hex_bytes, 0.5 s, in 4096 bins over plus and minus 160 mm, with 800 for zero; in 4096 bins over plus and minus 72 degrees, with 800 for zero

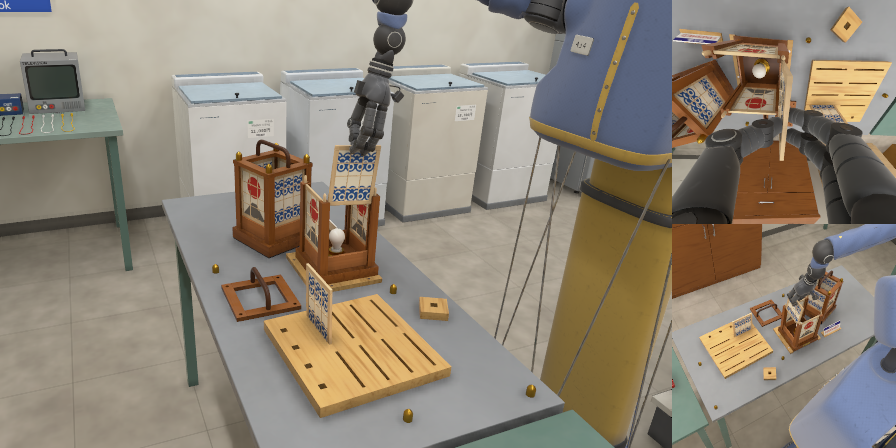R 71 433 1404, -24 96 -16, 41 -5 -91, 0, tips 0 -11 176, 15 11 177, -15 11 178. Base. Camera 1620, 2 42 91, 100 -4 0

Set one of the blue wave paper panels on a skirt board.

7C97B99B47EA88580EFFF8007AD82B80084E82680083F81F800800800
